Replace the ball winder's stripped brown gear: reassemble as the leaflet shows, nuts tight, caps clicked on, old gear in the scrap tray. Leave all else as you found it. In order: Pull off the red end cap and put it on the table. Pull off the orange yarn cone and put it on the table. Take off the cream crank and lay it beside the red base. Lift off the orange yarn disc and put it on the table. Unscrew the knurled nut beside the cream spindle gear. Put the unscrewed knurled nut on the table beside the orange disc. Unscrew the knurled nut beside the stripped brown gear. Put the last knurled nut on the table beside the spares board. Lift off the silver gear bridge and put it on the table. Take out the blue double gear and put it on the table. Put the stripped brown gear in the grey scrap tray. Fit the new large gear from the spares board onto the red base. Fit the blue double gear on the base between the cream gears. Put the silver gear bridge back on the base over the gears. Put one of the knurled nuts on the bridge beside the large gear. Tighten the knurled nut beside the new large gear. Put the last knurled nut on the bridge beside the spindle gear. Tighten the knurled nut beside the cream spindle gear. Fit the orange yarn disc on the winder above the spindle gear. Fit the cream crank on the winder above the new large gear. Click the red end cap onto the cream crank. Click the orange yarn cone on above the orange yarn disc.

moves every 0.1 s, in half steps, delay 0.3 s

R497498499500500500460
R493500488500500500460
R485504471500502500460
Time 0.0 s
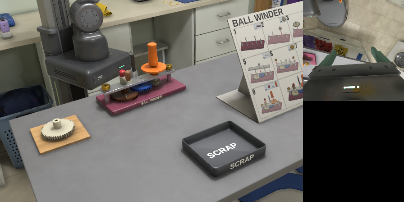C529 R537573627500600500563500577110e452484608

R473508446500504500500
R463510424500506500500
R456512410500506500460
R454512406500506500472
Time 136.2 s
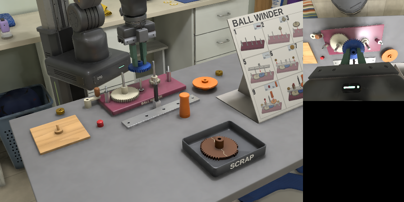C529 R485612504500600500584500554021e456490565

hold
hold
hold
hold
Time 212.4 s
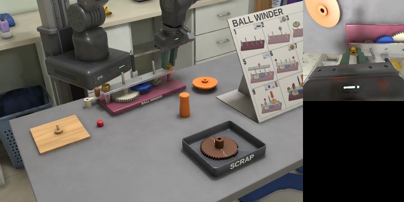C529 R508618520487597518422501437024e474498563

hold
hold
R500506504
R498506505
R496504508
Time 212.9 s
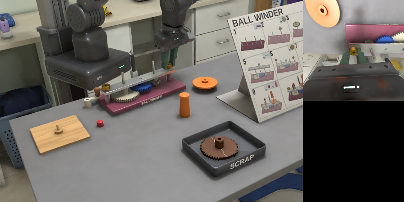C529 R508618520486598517422500437024e474498563

R496504508
R494504507
R492504507
R491502510
R487502511
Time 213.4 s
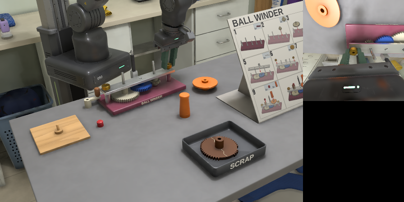C529 R508618520487598517422500437024e474498563

R485502512
R486504509
R493504505
R494504502
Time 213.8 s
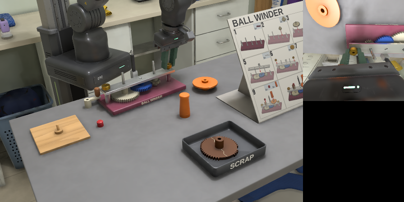C529 R508618520487598516422500437024e473497564

R496504501
hold
R496506501
hold
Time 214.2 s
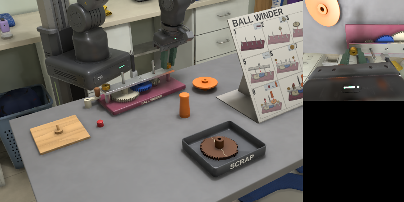C529 R508618520487598516422500437024e474497564

R497506503
R497504503
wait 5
R495504504
hold
R496504506
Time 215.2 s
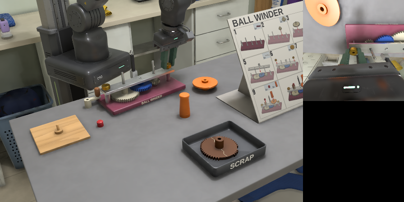C529 R508618520487598517422500437024e474497564

hold
hold
R496506506
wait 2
R498506507503546501500
R501506508501592502500
R504506509501608502500
R505506509501610502500
R507506508501610502500
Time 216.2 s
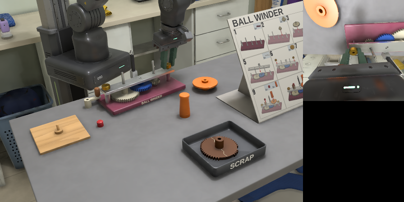C529 R508618520491598519410500457024e472497563

R509506507501610502500
R510506505501610502500
R512506504500610500500
R513506501500610500500
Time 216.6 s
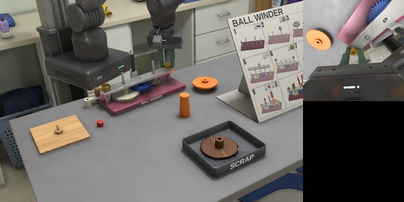C529 R508618520507598520407500537024e467494564

R513506500500610500500
R514506497499608498500
R513506495499606498500
R512506493499602498500
